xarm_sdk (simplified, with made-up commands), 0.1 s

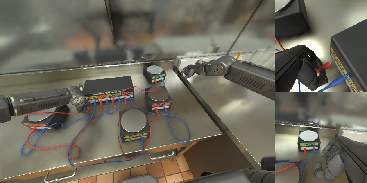R 561 -357 210, 20 50 -84, 94 -34 2, 9, tips 14 24 91, 15 55 92, 5 37 63, -8 34 55, -18 33 49. L 582 234 23, 34 -46 -82, 0 -87 49, 2, tips 14 -28 91, 15 -49 92, 5 -37 56, -8 -33 50, -18 -33 45. Base. Head -10 45. Camera 134 -15 564, 70 -12 -71, -17 -98 0
right.set_servo_cartesian([560.8, -356.9, 210.5, 178.5, -32.9, 71.1])
right.set_gripper_position(93)
right.move_thumb(14.4, 24.3, 90.6)
right.move_index(14.5, 54.6, 91.7)
right.move_middle(5.5, 36.8, 62.6)
right.move_ring(-8.3, 34.1, 55.3)
right.move_little(-18.4, 33.4, 49.3)
left.set_servo_cartesian([582.3, 233.5, 23.4, 148.8, -17.3, 10.3])
left.set_gripper_position(19)
left.move_thumb(14.3, -28.5, 90.5)
left.move_index(15.1, -49.1, 91.9)
left.move_middle(5.4, -36.6, 55.6)
left.move_ring(-8.1, -33.4, 50.1)
left.move_little(-17.8, -33.1, 45.3)
base.move(0.0, 0.0, 0.0)
head.move(-10.0, 44.9)

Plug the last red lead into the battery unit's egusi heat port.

right.set_servo_cartesian([560.9, -356.8, 210.5, 178.5, -32.8, 71.1])
right.move_thumb(14.5, 24.0, 90.0)
right.move_index(14.2, 54.3, 91.6)
right.move_middle(5.5, 36.9, 62.8)
right.move_ring(-8.3, 34.1, 55.4)
right.move_little(-18.3, 33.6, 48.8)
left.set_servo_cartesian([582.3, 233.6, 23.3, 148.8, -17.3, 10.3])
left.set_gripper_position(3)
left.move_thumb(15.0, -33.0, 88.4)
left.move_index(16.0, -43.7, 88.9)
left.move_middle(5.4, -37.6, 53.2)
left.move_ring(-8.1, -34.4, 48.8)
left.move_little(-17.7, -34.0, 44.0)
base.move(-0.1, 0.1, 0.0)
